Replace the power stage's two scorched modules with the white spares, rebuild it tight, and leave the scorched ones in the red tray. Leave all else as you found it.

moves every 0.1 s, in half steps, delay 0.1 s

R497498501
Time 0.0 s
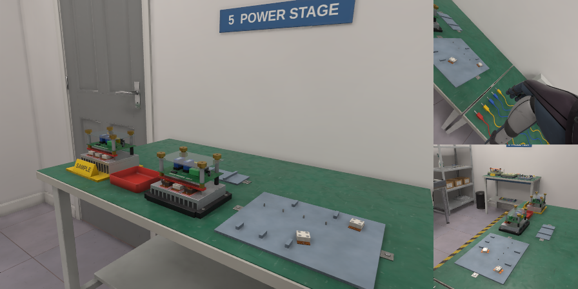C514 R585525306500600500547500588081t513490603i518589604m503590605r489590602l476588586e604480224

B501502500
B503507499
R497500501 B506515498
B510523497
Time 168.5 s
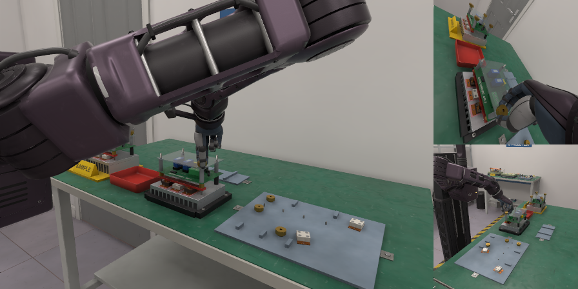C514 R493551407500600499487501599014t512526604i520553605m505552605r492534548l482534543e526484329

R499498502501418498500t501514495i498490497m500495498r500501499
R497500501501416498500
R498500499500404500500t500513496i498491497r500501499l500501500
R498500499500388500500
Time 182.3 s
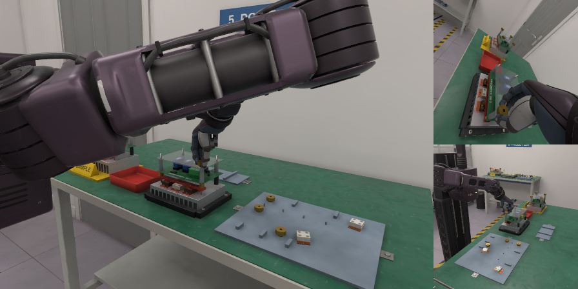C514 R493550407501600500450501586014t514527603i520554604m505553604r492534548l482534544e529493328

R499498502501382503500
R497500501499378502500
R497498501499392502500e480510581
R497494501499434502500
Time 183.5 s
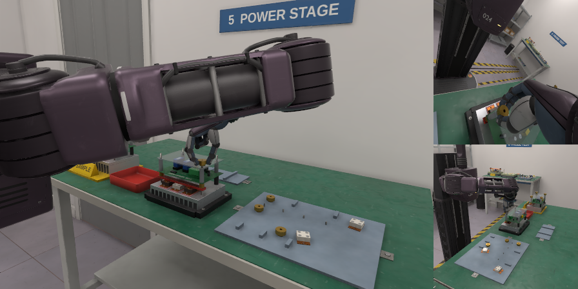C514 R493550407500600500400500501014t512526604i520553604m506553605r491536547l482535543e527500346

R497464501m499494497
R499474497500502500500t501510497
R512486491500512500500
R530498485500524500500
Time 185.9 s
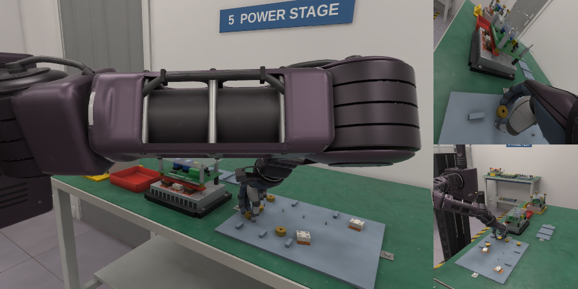C514 R521577395500600500471500596025t512521604i520559605m506558605r491535548l482534544e532509311

Rr500499504
R498500499r500500503l500500501
Rr500500502l500500501
hold
Rr500500502l501500501
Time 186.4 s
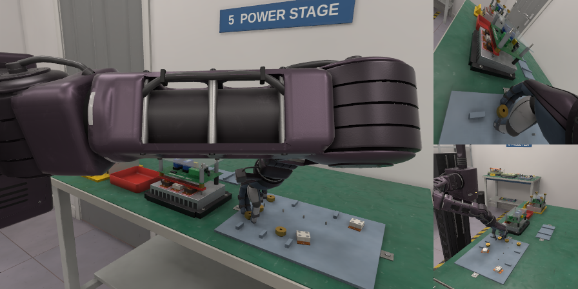C514 R521577394500600500471500596028t513519604i520560605m506560605r491534553l481534547e532509311

Rl501500501
Rl500500501
R497490501499500497500t500504500i500496500m500496500l500499502
R497472501499498495500
R489448503496488484500t500504500i500496500m500496500
R475432506491472469500t500501500i499500500m499500500
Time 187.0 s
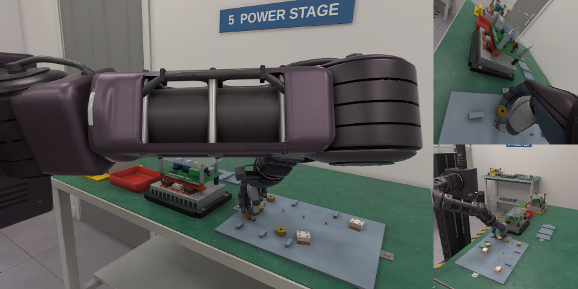C514 R521576394501600500471500596024t513521604i520558605m506558605r491534555l482533549e532508311

R462420510485456451500t500506499i499497500m499498500r500500499
R452416511482448440500t500501500i500499500m500499500r500499500
R446418512480444435500t500506498i500496499m500496499r500500499l501501499e486422564
R445424511481442433500t500501500i500499500m500499500r500500501l501500500e477418570
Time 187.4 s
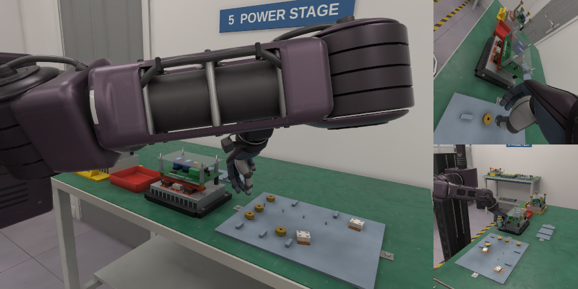C514 R516560396530595496450519585016t513526604i520554605m505555605r491534555l482532550e531499317

R442432512481442433500t500506498i500497499m500497499r500500499l500500499e469418577
R436440513480442432500t500499500i500501500m500500501r500500501l500500501e460420583
R431450515479442434500t500496502i500501501m500501501e446420591
R424462515480442435500i500502501e426414598
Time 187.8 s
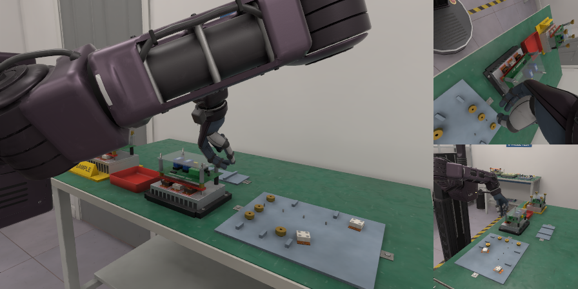C514 R507546398569572505439555558010t513530603i520552604m505552604r491534555l482533549e526483331

R418476517480442435500t500497501e398406605
R415492517480444435500e373410613
R417504518481446438500e366438613
R424510515484450444500e375468601
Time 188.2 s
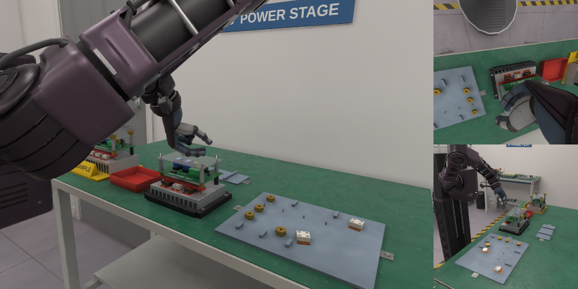C514 R492539402588538529455585526017t513525605i520554605m505554605r491534556l482533550e507465352

R435518512486456452500e385488585
R446528510488464458500e403510577
R455538509487468462500e426538577
R460544509490470466500e429544572
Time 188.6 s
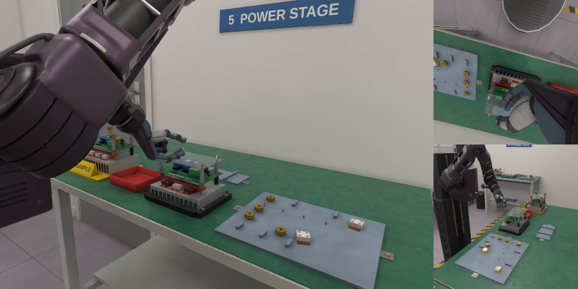C514 R479542406584511554482598507017t513524604i520554605m505554605r491534556l482533550e484462370

R471538506492474474500e434532552
R482522503495486485500
hold
hold
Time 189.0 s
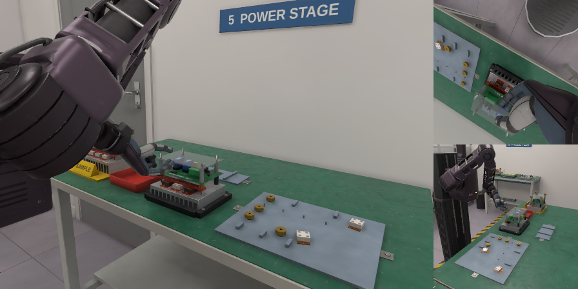C514 R473548408575500566500600500017t513524604i520554605m505554605r491534556l482533550e472468381

hold
hold
hold
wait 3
R503516506
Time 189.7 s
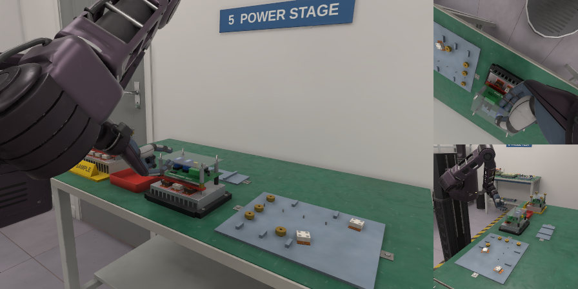C514 R473548408575500566500600500017t513524604i520554605m505554605r491534556l482533550e472468381

R508532514
R517534526e517536519
R521524536e533532510
R524512538e541524501
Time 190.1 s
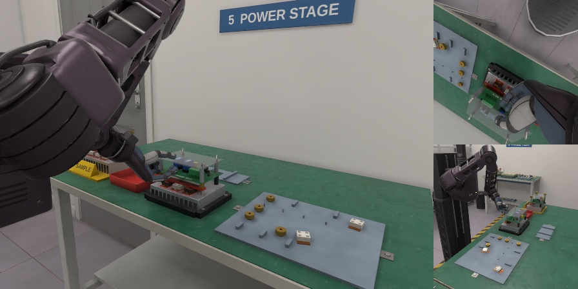C514 R475553411575500566500600500017t513524604i520554605m505554605r491534556l482533550e473472383

R521504531e537518496
R512500519e523510497
hold
Rm500502500
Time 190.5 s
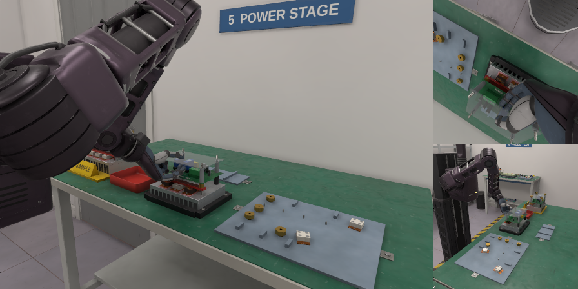C514 R479555416575500566500600500016t513524604i520554605m505553605r491534556l482533550e480476383

Rt500505500i500495500m500496500
hold
Rt500505500i500495500m500496500
Rt500504500i500495500m500495500
Rt500504500i500495500
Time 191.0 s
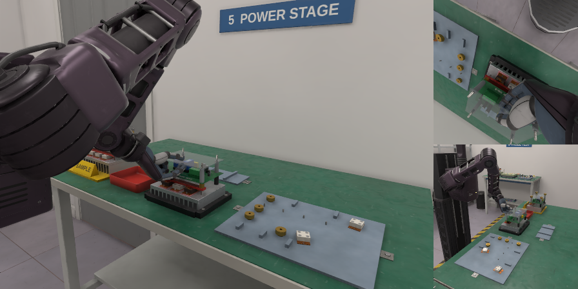C514 R479555417575500566500600500008t513529604i520549605m505549605r491534556l482533550e480476383

Rt500504500i500494500m500495500
Rt500505500m500495500
Rt500504499i499497499m500498499
R500498500t501511495i498495497m500496497r500500498l500500499
